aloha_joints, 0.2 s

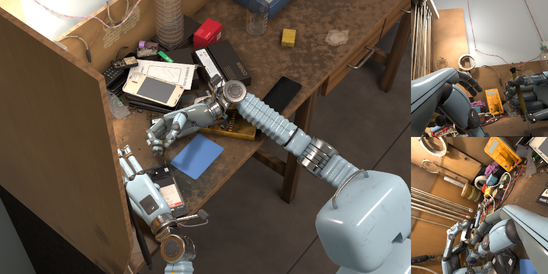R joints 90 36 -11 50 110 -72 45, 784 -1 856, -52 84 17, 77 54 -33, 4, tips 17 77 127, 24 94 124, 7 100 128, -11 108 123, -28 111 106. L joints 63 50 -22 109 0 -35 81, 791 80 822, 59 -55 -60, -73 -6 -68, 108, tips 15 -30 126, 25 -155 128, 6 -155 127, -9 -63 72, -21 -61 62. Torso joints 70. Camera 79 683 2145, 39 -47 -79, -77 -64 0
[1.100, 0.879, -0.386, 1.906, 0.002, -0.614, 1.406, 1.00, 0.015, -0.030, 0.126, 0.025, -0.155, 0.128, 0.006, -0.155, 0.127, -0.009, -0.063, 0.072, -0.021, -0.061, 0.062, 1.570, 0.634, -0.189, 0.873, 1.927, -1.254, 0.786, 0.04, 0.017, 0.077, 0.127, 0.024, 0.094, 0.124, 0.007, 0.100, 0.128, -0.011, 0.108, 0.123, -0.028, 0.111, 0.106, 0.070]

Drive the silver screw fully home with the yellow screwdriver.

[1.097, 0.874, -0.385, 1.902, -0.006, -0.609, 1.406, 1.00, 0.014, -0.029, 0.126, 0.025, -0.155, 0.128, 0.006, -0.155, 0.127, -0.010, -0.063, 0.071, -0.020, -0.061, 0.062, 1.569, 0.631, -0.189, 0.866, 1.927, -1.256, 0.779, 0.00, 0.019, 0.083, 0.125, 0.023, 0.086, 0.121, 0.008, 0.100, 0.127, -0.011, 0.108, 0.123, -0.028, 0.111, 0.106, 0.069]
